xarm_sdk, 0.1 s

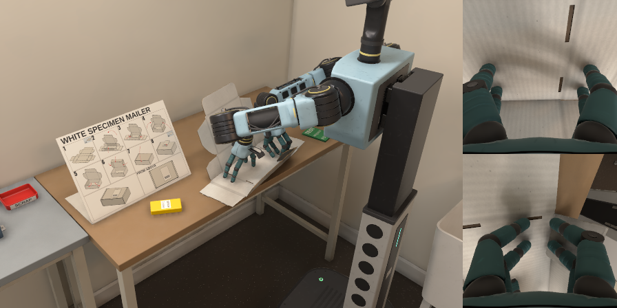R 372 -56 27, -31 -3 -95, -95 -6 31, 25, tips 19 -21 131, 19 21 131, -19 19 131, -19 -21 131. L 432 130 16, 13 0 -99, -2 100 0, 112, tips 18 66 131, 19 -67 131, -19 -66 131, -19 66 131. Base. Camera -428 1284 991, 52 -67 -53, -78 -62 1
right.set_servo_cartesian([371.8, -55.8, 27.2, 161.7, -0.4, -86.3])
right.set_gripper_position(191)
right.move_thumb(18.6, -20.6, 131.4)
right.move_index(18.6, 20.7, 131.1)
right.move_middle(-18.6, 19.4, 131.1)
right.move_ring(-18.6, -21.4, 131.4)
left.set_servo_cartesian([431.7, 129.6, 16.4, 179.9, 7.5, -179.1])
left.set_gripper_position(850)
left.move_thumb(18.3, 66.4, 130.9)
left.move_index(18.6, -67.3, 130.5)
left.move_middle(-18.6, -66.0, 131.1)
left.move_ring(-18.6, 66.1, 131.0)
base.move(0.0, 0.0, 0.0)

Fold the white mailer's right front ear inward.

right.set_servo_cartesian([385.0, -85.6, 32.6, 167.2, 0.3, -86.3])
right.move_thumb(18.6, -20.8, 131.5)
right.move_index(18.6, 20.6, 131.2)
right.move_middle(-18.6, 20.2, 131.3)
right.move_ring(-18.6, -21.4, 131.1)
left.set_servo_cartesian([430.6, 130.2, 8.4, 180.1, 7.8, -179.3])
left.set_gripper_position(783)
left.move_thumb(18.6, 54.0, 134.7)
left.move_index(18.6, -53.1, 134.9)
left.move_middle(-18.6, -66.1, 131.0)
base.move(0.1, 0.2, 0.0)
